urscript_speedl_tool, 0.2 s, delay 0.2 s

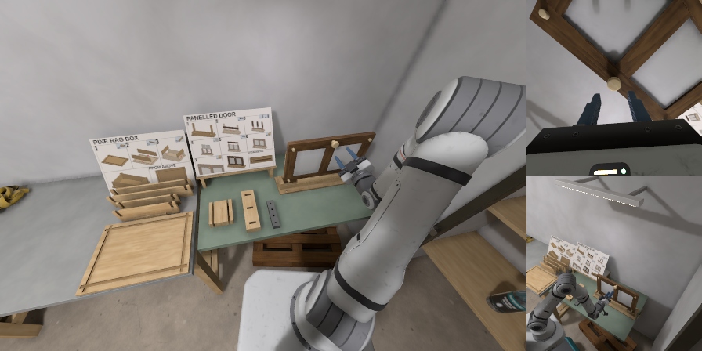R 333 477 561, -19 0 98, -67 73 -13, 45. Base. Camera 766, 0 73 68, 100 0 0

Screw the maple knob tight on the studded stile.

halt
